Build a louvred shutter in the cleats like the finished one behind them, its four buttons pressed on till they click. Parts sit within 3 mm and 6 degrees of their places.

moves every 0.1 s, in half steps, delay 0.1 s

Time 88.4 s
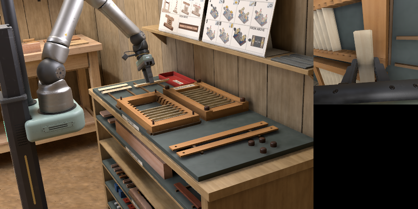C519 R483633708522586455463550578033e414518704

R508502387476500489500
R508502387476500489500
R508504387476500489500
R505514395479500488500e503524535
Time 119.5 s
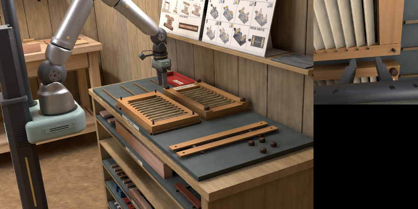C519 R498634700500600500458500591040e435517674

R500500500 B500454500
B500448500
B500443500
B500438500
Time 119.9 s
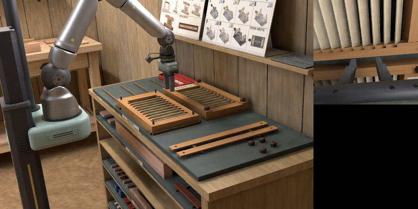C519 R507634681500600500458500591040e444517653

B500435500
B500433500
B500432499
B500432499
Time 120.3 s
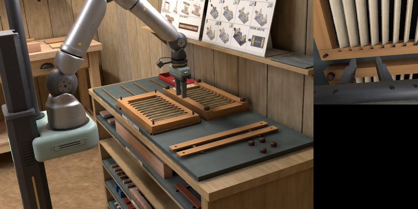C519 R520634654500600500458500591040e457517626

B501432500
B501434500
B499436500
B500440500
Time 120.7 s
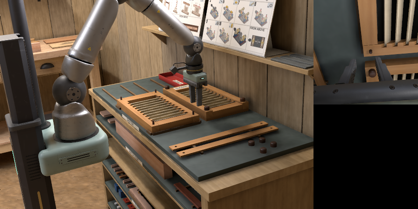C519 R533634627500600500458500591040e469517599

B501444500
B500450500
B500456500
B500463500
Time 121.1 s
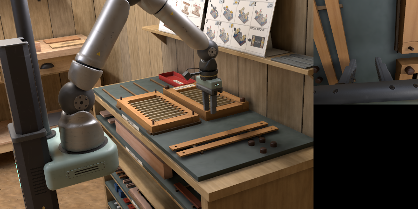C519 R543634605500600500458500591040e479517578

B500470500
B500478500
B500486500
hold
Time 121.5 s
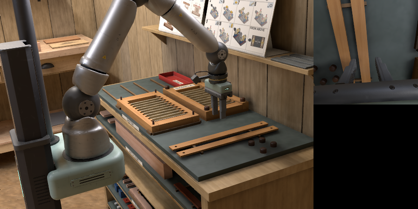C519 R548634594500600500458500591040e484517569

hold
hold
hold
hold
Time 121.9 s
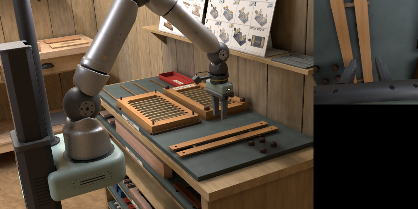C519 R548634593500600500458500591040e484517569

R500512500500500500506
R500526500
R500540500
R500548500
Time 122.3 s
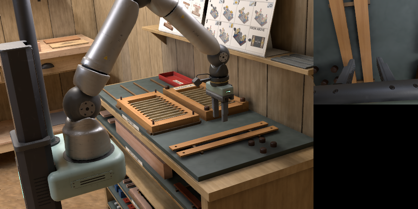C519 R548638593500600500458500591046e486519570

R500554500
R500552500
R498542499
R498530499
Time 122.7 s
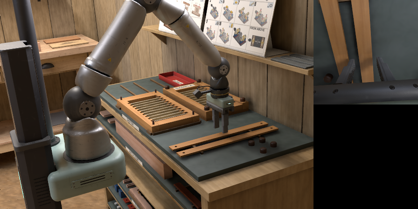C519 R548649593500600500458500591046e492524572

R500516500
hold
hold
hold
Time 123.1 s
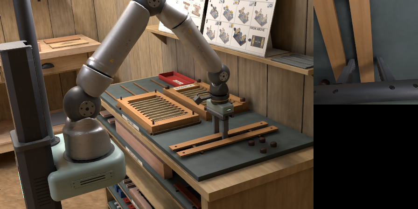C519 R548652593500600500458500591046e493525573

hold
hold
R499498502
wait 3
R502500501500500500460
R502500501500500500460
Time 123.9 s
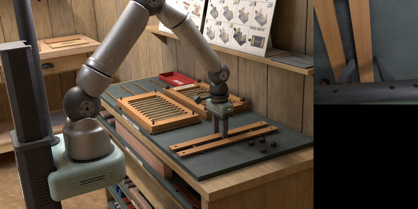C519 R548652593500600500458500591046e493525573

R500500500500500500460
hold
R500492500
R500478500
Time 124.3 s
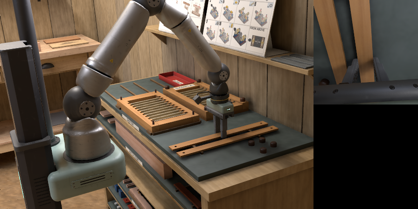C519 R548651594500600500458500591031e493524573

R499452502
R496424502
R481424514500510500500
R456452533500524500500
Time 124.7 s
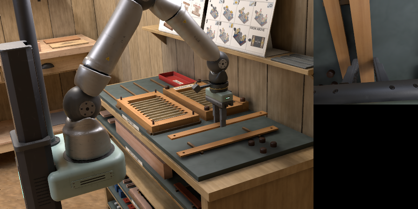C519 R547638595501600500461500592031e484518570

R439480548499534502500
R434494552499536502500
R434498552500536500500
R434500552500536500500
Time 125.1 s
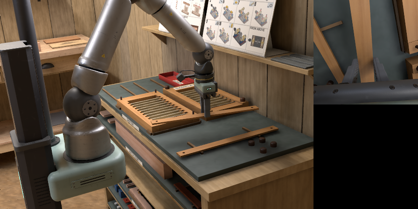C519 R533635606500600499487501599031e475514575

R432500551502536501500
R432500551502536501500
R434500552500536500500
R434500552500536500500
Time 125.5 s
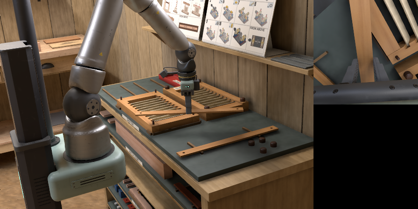C519 R518635618500600500515500599031e466512580

R434500552500536500500
R435500551502536501500
R434500552502536501500
R434500552500536500500
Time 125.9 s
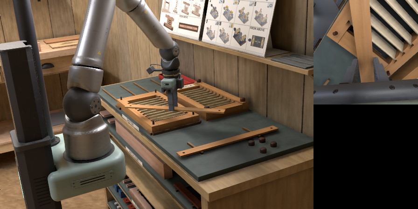C519 R503635630500600500542500591031e459512584

R432500551500536500500
R432500551500536500500
R434500552500536500500
R434500552502536501500
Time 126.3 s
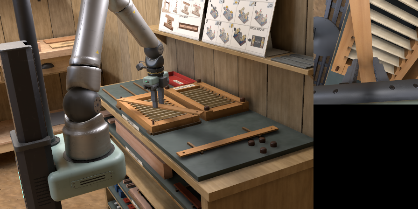C519 R489635642500600500565500576031e451513589

R434498552502538501500
R434498552500536500500
R435504551500536500500
R436510549500534500500
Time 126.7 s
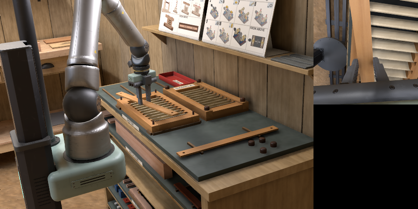C519 R474635653500600500584500554031e443515595

R451516537500526500500
R474526521502516501500
R490524508
hold
